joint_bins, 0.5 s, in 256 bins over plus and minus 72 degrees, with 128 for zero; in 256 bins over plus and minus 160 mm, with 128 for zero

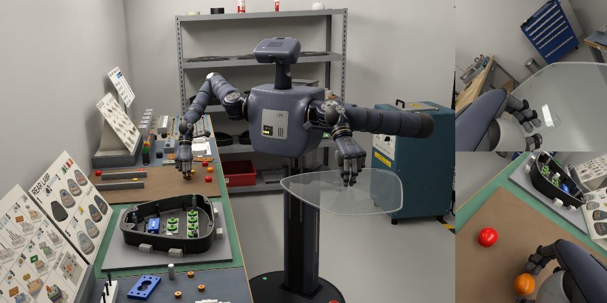R joints 68 129 -109 135 108 -25 -51, 219 -404 32, 0 0 -100, 84 54 0, 40, tips 15 19 124, 24 74 125, 7 74 125, -10 40 66, -21 39 60. L joints 62 90 -48 133 52 -98 82, 430 446 234, 13 14 -98, -68 -71 -19, 7, tips 15 -36 124, 24 -57 125, 6 -58 126, -10 -43 56, -22 -42 51. Torso joints 703. Base. Camera 1667 956 734, -76 -59 -29, -60 80 -4

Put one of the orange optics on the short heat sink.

128 127 128 128 128 128 128 83 128 132 128 129 125 128 128 124 128 128 128 128 128 128 128 128 128 128 128 128 128 128 0 128 128 128 128 128 128 128 128 128 128 128 128 128 128 128 128 128 128 128
